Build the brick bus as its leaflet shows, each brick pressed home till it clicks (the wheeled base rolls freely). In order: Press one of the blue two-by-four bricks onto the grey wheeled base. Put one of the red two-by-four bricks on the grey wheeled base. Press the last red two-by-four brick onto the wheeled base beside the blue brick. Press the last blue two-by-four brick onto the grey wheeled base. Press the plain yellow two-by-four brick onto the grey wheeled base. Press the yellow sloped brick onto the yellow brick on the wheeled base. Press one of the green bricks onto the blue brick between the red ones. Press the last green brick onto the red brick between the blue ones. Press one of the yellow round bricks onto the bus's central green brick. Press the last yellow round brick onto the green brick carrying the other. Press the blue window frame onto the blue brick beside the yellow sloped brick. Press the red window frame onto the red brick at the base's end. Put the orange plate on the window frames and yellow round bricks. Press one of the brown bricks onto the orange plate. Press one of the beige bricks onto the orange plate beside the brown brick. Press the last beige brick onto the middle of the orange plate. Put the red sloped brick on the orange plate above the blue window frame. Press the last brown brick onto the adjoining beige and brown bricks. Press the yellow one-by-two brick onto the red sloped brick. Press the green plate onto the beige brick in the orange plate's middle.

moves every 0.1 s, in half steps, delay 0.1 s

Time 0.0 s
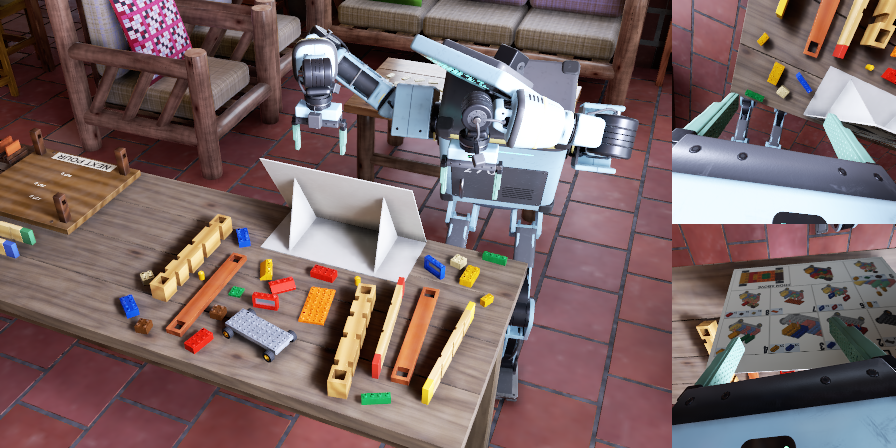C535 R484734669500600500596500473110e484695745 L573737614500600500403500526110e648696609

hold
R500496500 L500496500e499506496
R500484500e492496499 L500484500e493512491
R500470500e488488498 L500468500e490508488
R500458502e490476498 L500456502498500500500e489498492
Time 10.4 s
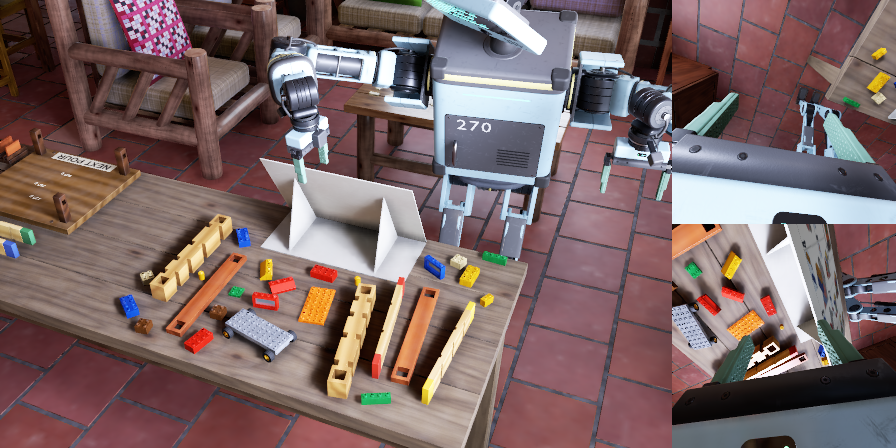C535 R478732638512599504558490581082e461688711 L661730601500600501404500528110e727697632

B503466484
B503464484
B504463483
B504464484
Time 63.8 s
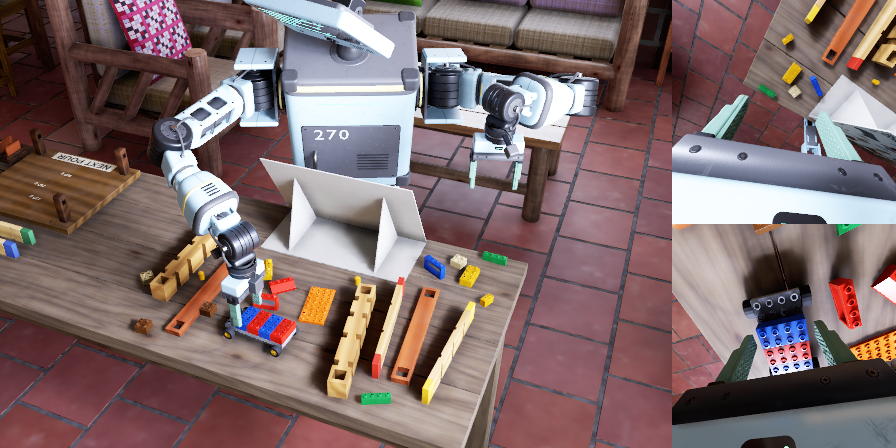C535 R438789575501600502550498587075e397706630 L587733615500600500401500512082e643697663

R475424549e451452538 L496538501500538500500
R472418558500500502500 L494542501500540500500
R469414564 L496542499500540500500
R467414565 L496542499500538500500
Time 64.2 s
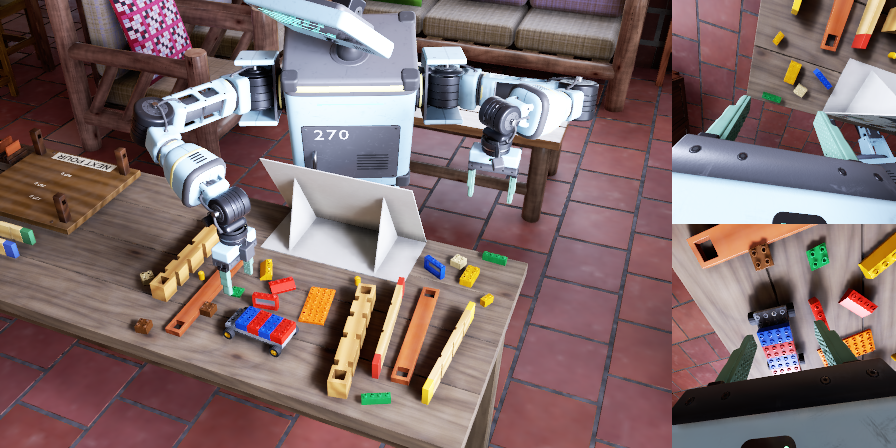C535 R433773586501600500550499587075e386696639 L586741615500600501408500539082e644700664

R466414567 L496542501500538500500
R469414566e453470563 L496540501500540500500
R469414566e461472564 L496540501498540500500
R469414566502502502500e463480565 L496542499498538500500
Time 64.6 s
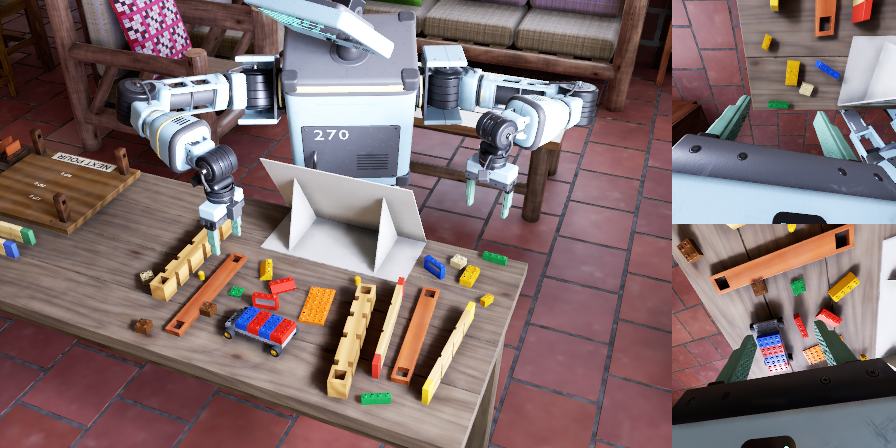C535 R427754600501600500550499587075e375690653 L585750616500600501423500564082e644703664

R469416566e467484563 L496542499500538500500
R470420560 L496540501500540500500
R473428552 L494540501500540500500
R481446541 L496542501500538500500
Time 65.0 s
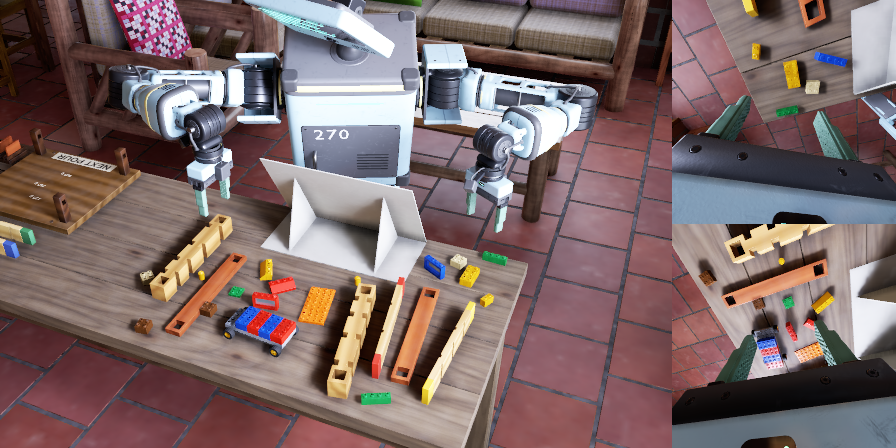C535 R421736613500600500550500587075e368686666 L584759616500600500445500584082e644706664

R487464528500500502500 L496542499500538500500
R494482513 L496540499500538500500
L496540499500540500500
L494542499498540500500e499504496
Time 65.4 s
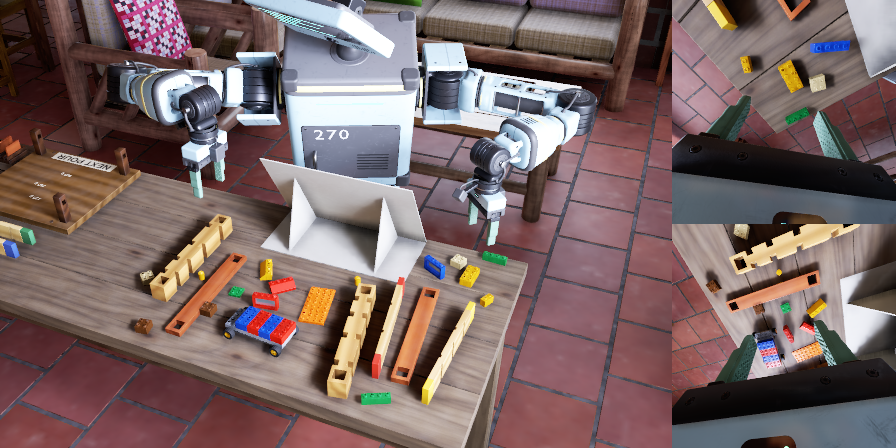C535 R418730619500600500550500587075e365686672 L583767616500600501471499596082e643708663

L494542499498538500500
L496540501500538500500
L496540501500538500500
R500500500 L496540499500540500500
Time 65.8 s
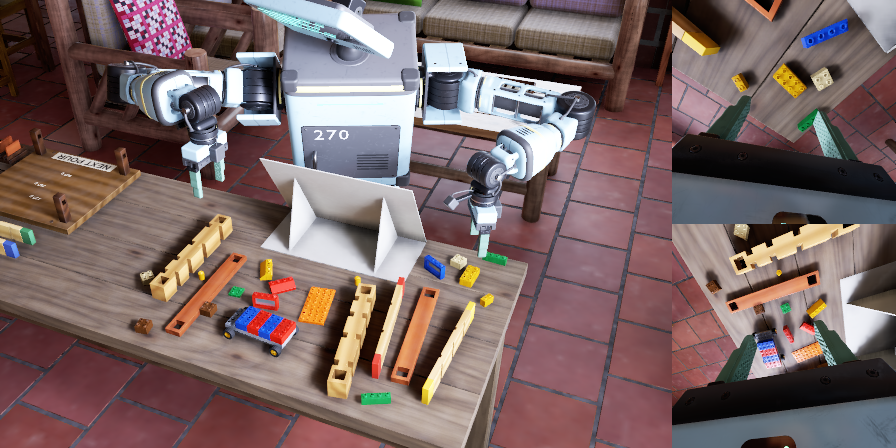C535 R418730619500600500550500587075e365686672 L582776616500600500500500600082e643710662

L496542501500540500500
L496542501500538500500
L496540499498538500500
L496536499500534500500
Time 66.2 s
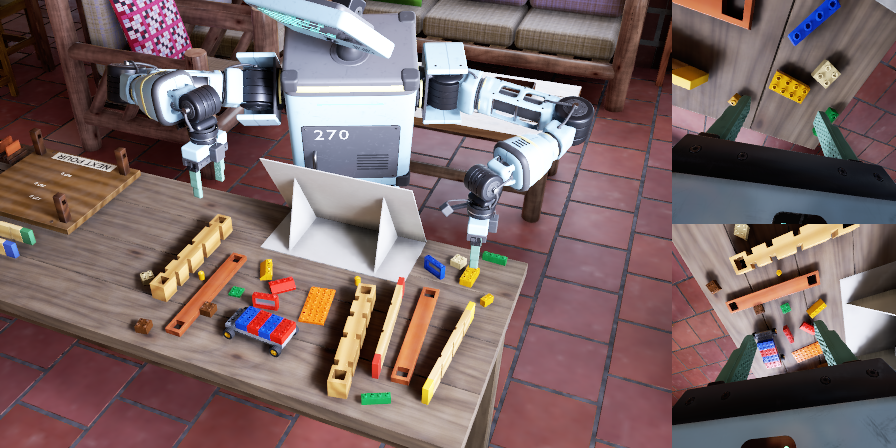C535 R418730619500600500550500587075e365686672 L581785616500600500529500596082e642713660

L498530502500530500500
L498522500500522500500
L498514500500512500500
L498510500500506500500
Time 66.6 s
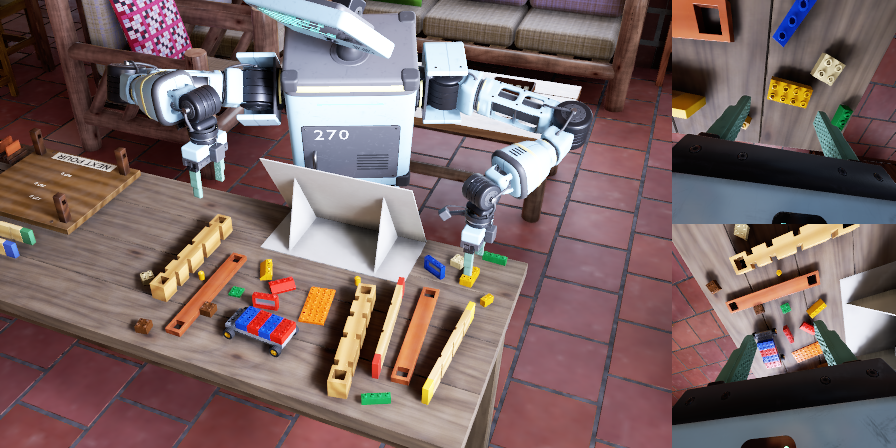C535 R418730619500600500550500587075e365686672 L581791616500600500546500589082e641716659

L500508500
hold
L500502500
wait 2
L501514506
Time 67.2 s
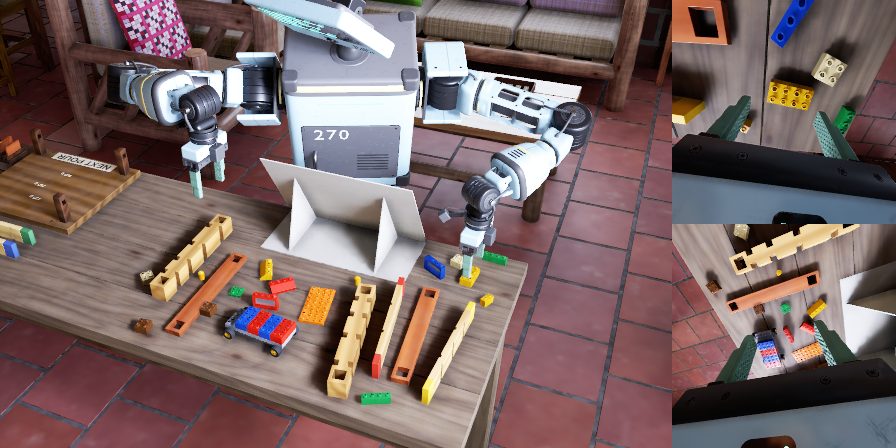C535 R418730619500600500550500587075e365686672 L580792616500600500549500587082e641716659

L500528510
L500540510
L501542506498498502500
L501536504e496506497
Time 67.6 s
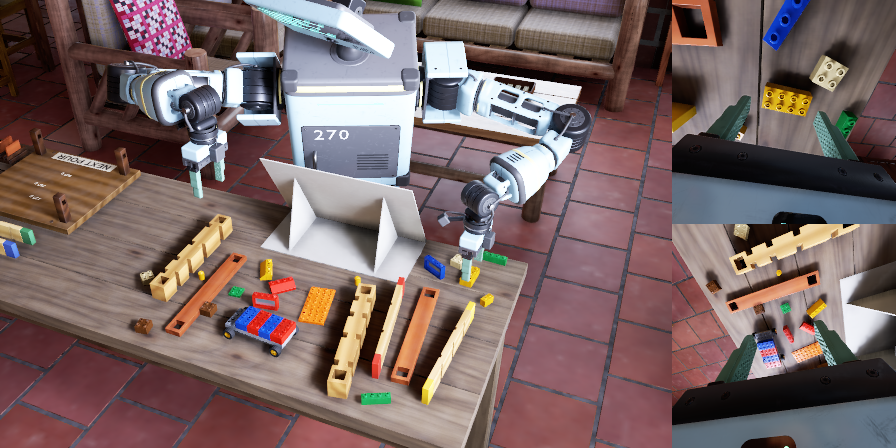C535 R418730619500600500550500587075e365686672 L580798617500600500549500587082e640718659

L500526502500500500500
L498512498
hold
L500500500
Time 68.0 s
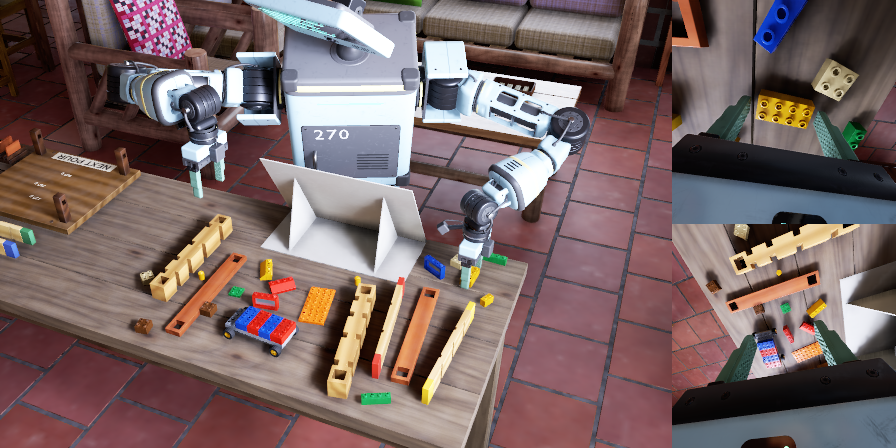C535 R418730619500600500550500587075e365686672 L580803618500600500548500587082e640719658

L500500500500500500460
L500500500500500500460
L500500500500500500460
L500500500500500500460
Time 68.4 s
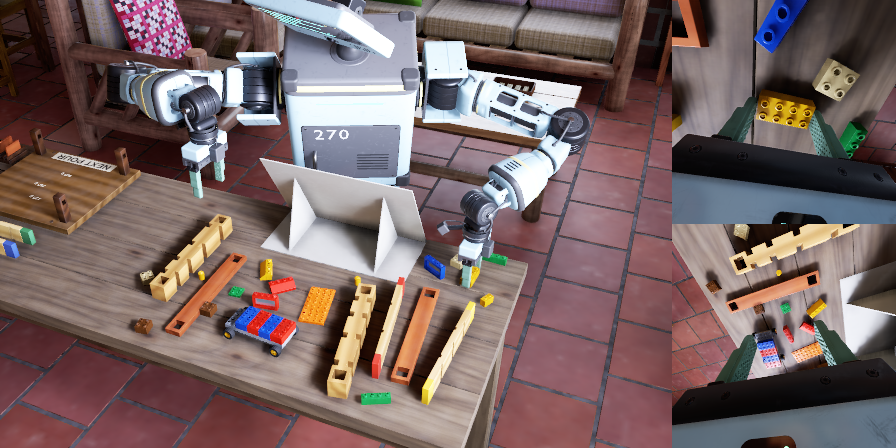C535 R418730619500600500550500587075e365686672 L580803618500600500548500587063e640719658

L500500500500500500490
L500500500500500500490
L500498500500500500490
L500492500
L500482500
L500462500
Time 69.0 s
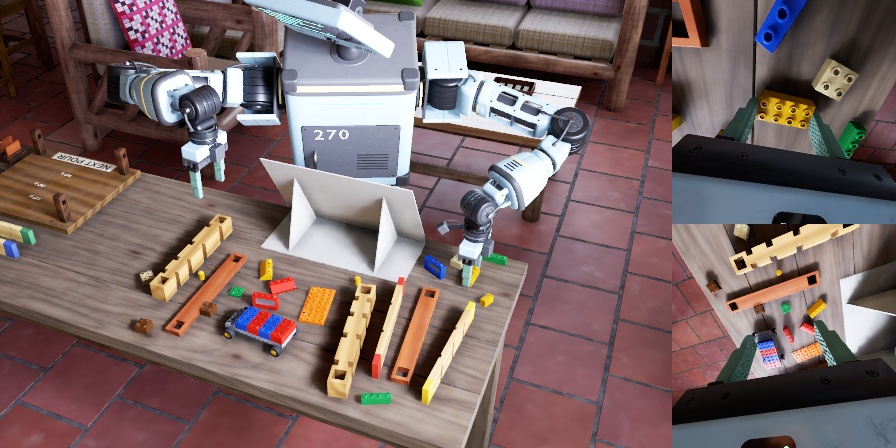C535 R418730619500600500550500587075e365686672 L580803618500600500548500587063e640719658

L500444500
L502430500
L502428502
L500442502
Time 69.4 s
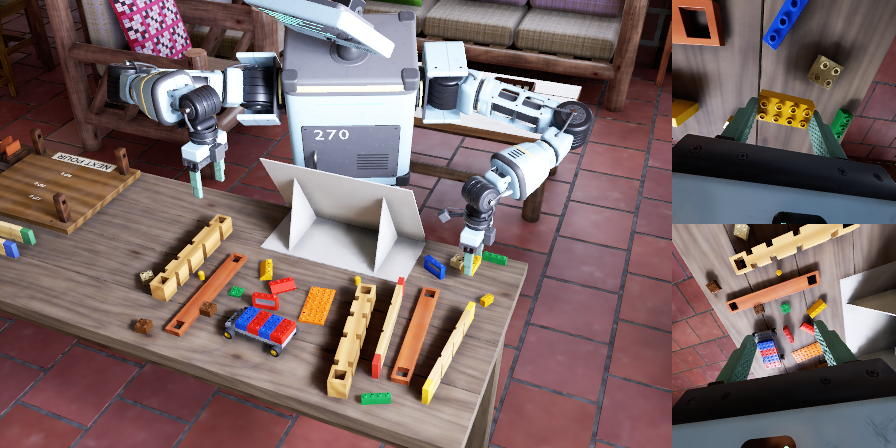C535 R418730619500600500550500587075e365686672 L581792618500600500548501587063e642715660

L500462500
L500482498
hold
hold
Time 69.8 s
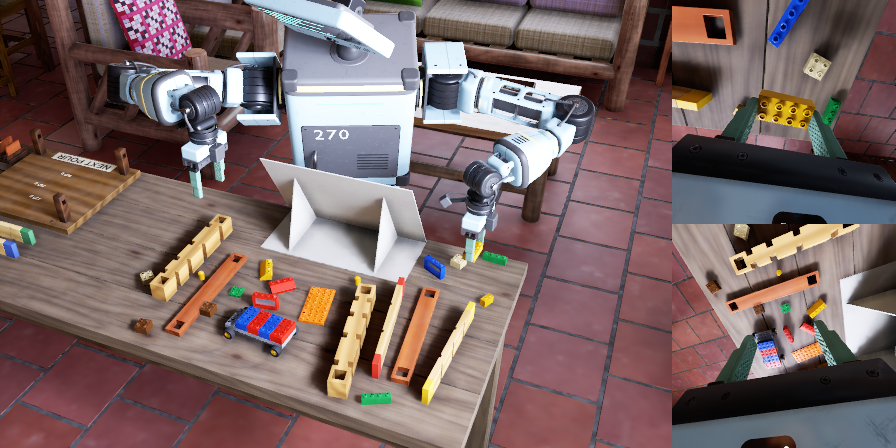C535 R418730619500600500550500587075e365686672 L581783618500600500548500588063e642713661

B500500499
B503500491
B509498477
B515496460
B520494446
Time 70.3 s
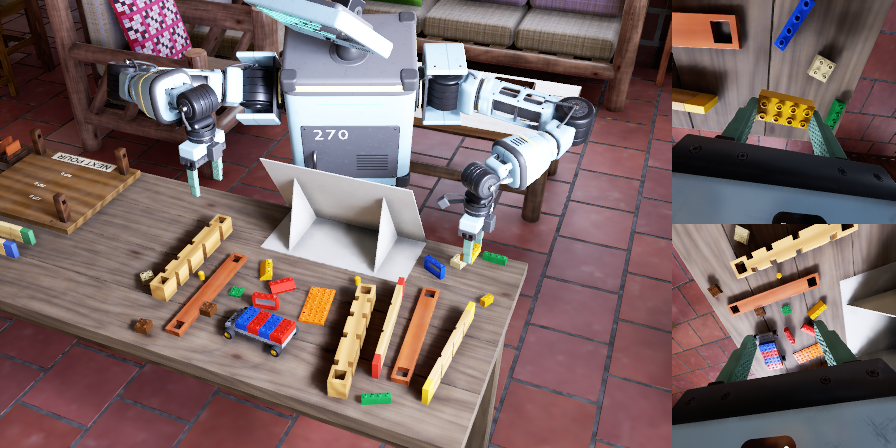C535 R416730620499600500552501585075e364686675 L578783615500600500551501586063e641713656

B524493436
B526493431
B526493430
B524493434
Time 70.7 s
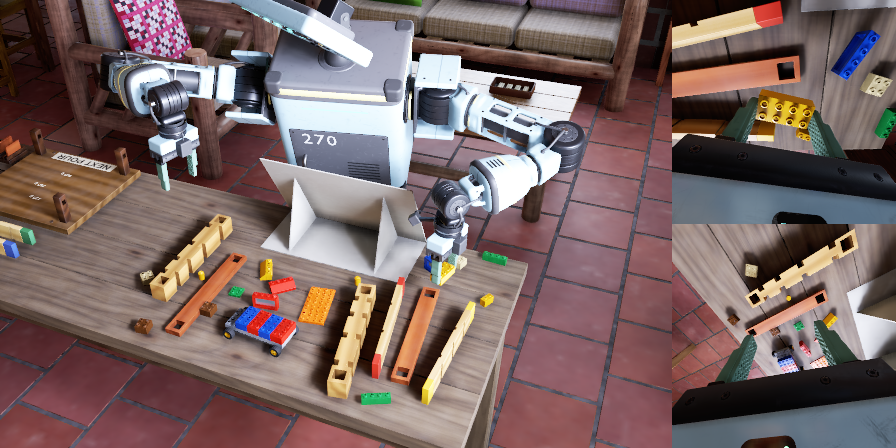C535 R399730627500600500565500576075e356686691 L559783596500600500564500577063e625713623

L500500502 B521494443
B516495456
B511497472
B504499488
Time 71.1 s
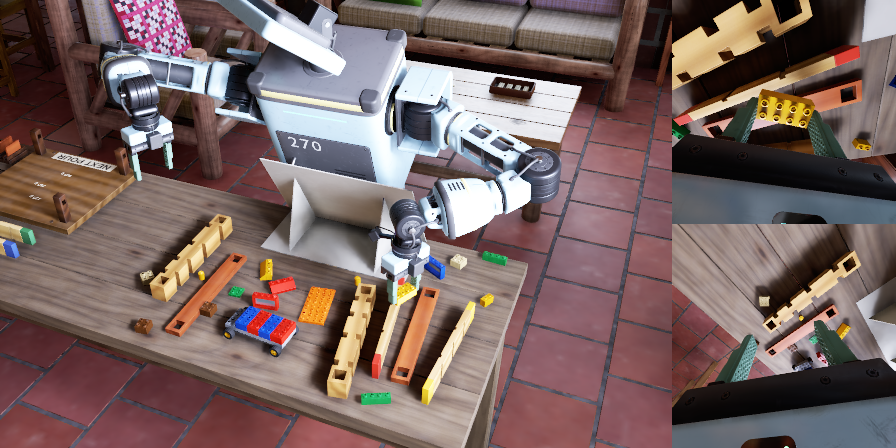C535 R380730638500600500579500562075e352686708 L531783577500600500578500563063e605713595

hold
hold
hold
hold
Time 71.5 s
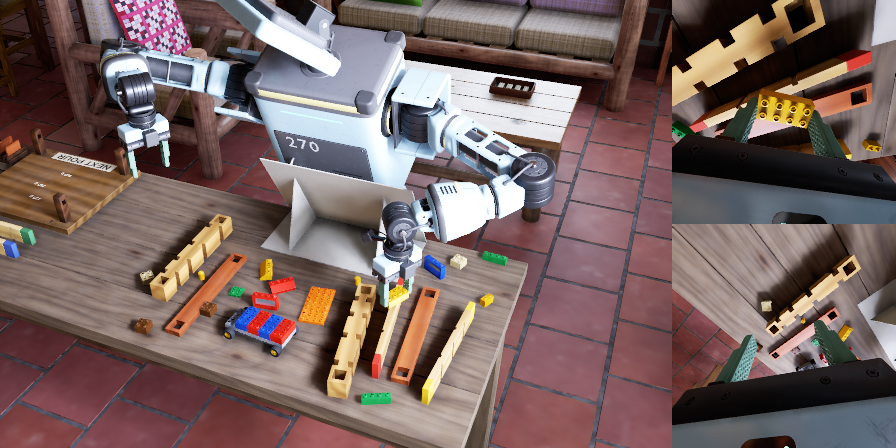C535 R379730640500600500580500560075e351686710 L528783576500600500579500561063e602713592

hold
hold
hold
L484500501500498500500
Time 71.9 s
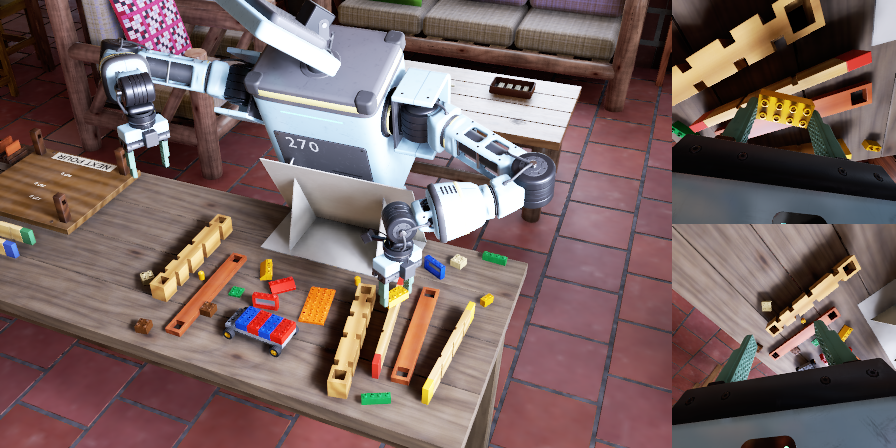C535 R379730640500600500580500560075e351686710 L528783576500600500579500561063e602713592

L463500502500496500500
L437500501500494500500
L416500502500490500500
L400500505500488500500
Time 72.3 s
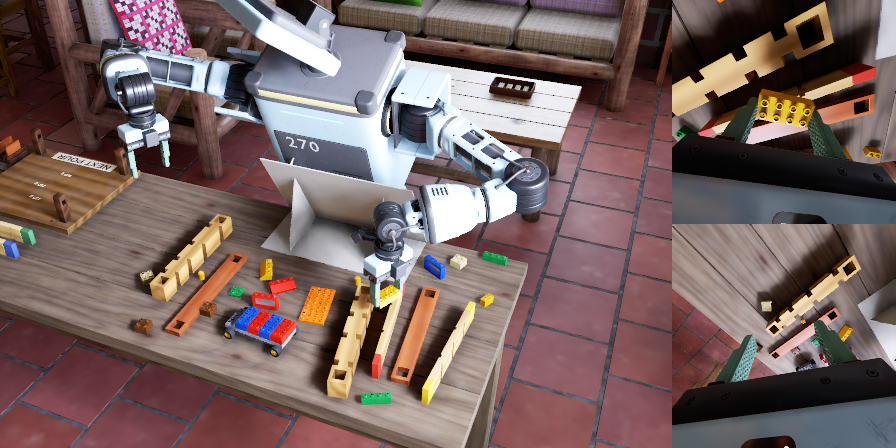C535 R379730640500600500580500560075e351686710 L521783576500600500577500564063e596714587

L391500506500488500500e397512448
L388500505500488500500e390510455
L388498505500488500500e389510463
L387500507500488502500e389512473
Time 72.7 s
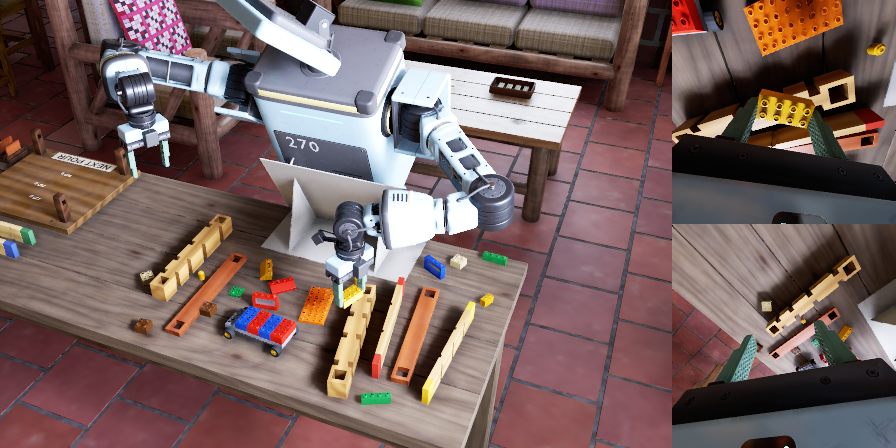C535 R379730640500600500580500560075e351686710 L498783577500600500571500570063e574717576

L388500505500488502500
L386498505500488502500
L388500505500486500500
L388500505500486500500
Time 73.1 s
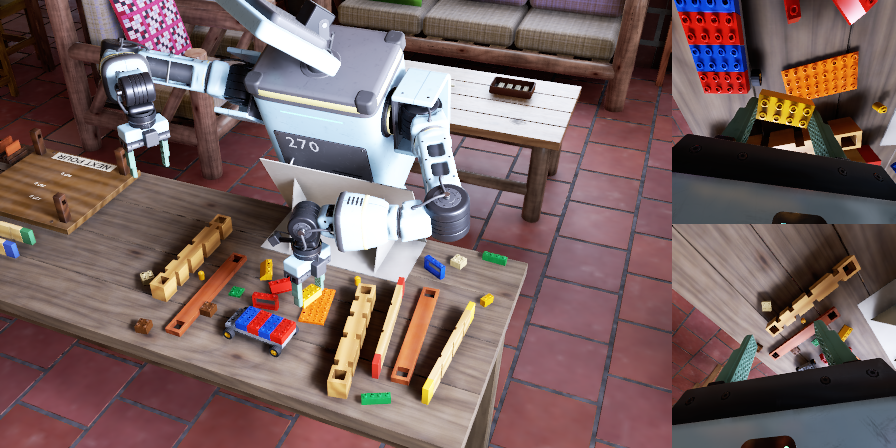C535 R379730640500600500580500560075e351686710 L474783579500600500564500576063e550720572

L388500505500488500500
L388500505500488502500e393498520
L388500505498488502500
L396500505498488502500
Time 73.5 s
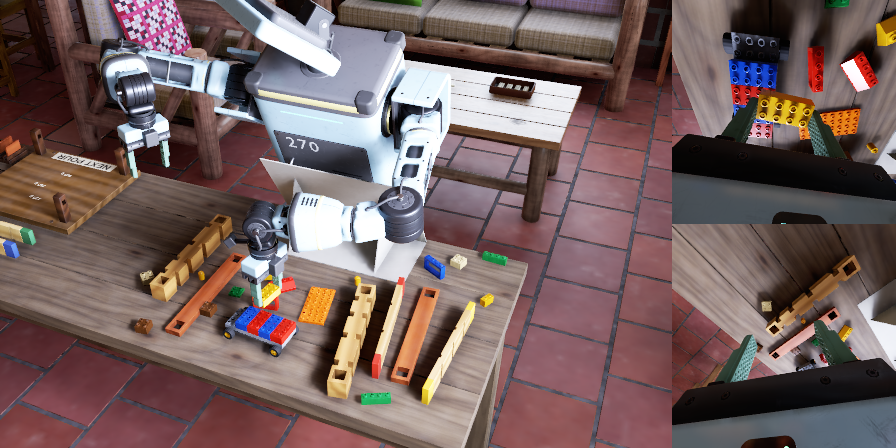C535 R379730640500600500580500560075e351686710 L450783580500600501557499582063e526721575

L408500505500490502500
L431500502500492502500
L453500500
L478502498
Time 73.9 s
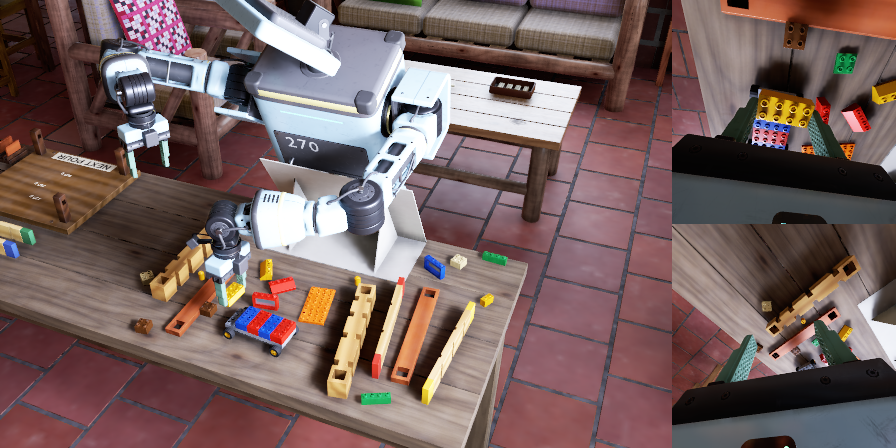C535 R379730640500600500580500560075e351686710 L430783581500600500550500587063e507721583

L494504499
L500504498500498500500
hold
hold
